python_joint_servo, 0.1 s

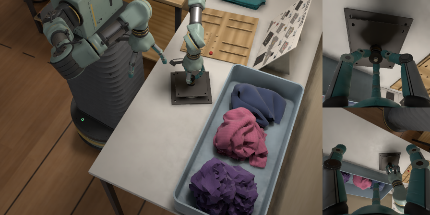R joints 116 38 -85 102 -114 133 109, 444 -183 1117, 0 0 -100, 0 100 0, 142, tips 0 -82 147, 71 41 147, -71 41 147. L joints 100 9 -114 76 -99 85 -162, 555 24 866, 0 0 -100, -94 34 0, 28, tips 0 21 146, 19 -11 146, -20 -11 146. Torso joints 311. Base. Camera 987 -871 2110, -31 46 -83, 84 54 -2
right.servo_j([2.022, 0.664, -1.488, 1.784, -1.991, 2.319, 1.911])
right.gripper.move(0.142)
right.move_thumb(0.000, -0.082, 0.147)
right.move_index(0.071, 0.041, 0.147)
right.move_middle(-0.071, 0.041, 0.147)
left.servo_j([1.747, 0.156, -1.987, 1.331, -1.728, 1.476, -2.819])
left.gripper.move(0.028)
left.move_thumb(0.000, 0.021, 0.146)
left.move_index(0.019, -0.011, 0.146)
left.move_middle(-0.020, -0.011, 0.146)
torso.move(0.311)
base.move(0.000, 0.000, 0.000)

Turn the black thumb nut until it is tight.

right.servo_j([2.021, 0.665, -1.488, 1.786, -1.991, 2.318, 1.911])
left.servo_j([1.740, 0.157, -1.973, 1.330, -1.743, 1.491, -2.538])
left.gripper.move(0.027)
left.move_thumb(0.000, 0.023, 0.147)
left.move_index(0.020, -0.011, 0.146)
